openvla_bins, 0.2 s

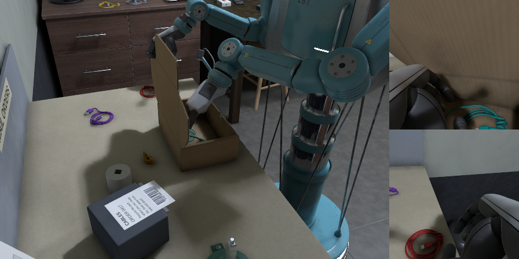R -118 -224 1194, -12 99 8, -92 -15 36, 10, tips 17 29 106, 17 65 108, 6 43 75. L -20 -14 941, -34 69 65, 42 -50 75, 16, tips 17 -25 107, 17 -69 108, 6 -43 74. Base. Camera 577, 1 -82 -57

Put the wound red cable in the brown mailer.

128 128 128 128 128 128 28 128 128 128 128 128 128 128 128 128 132 104 107 128 128 128 44 128 128 128 128 128 128 128 128 128 128 128 128
